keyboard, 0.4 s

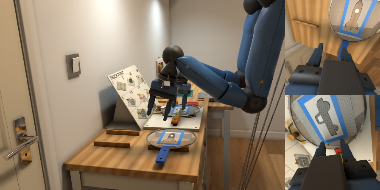R 164 370 1276, -12 99 5, 87 13 -48, 44. L 37 292 913, -29 96 3, 92 29 -28, 54. Base. Camera 443, -1 23 97, 100 6 0

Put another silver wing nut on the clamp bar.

R> d27 f1 w91 i1 l1
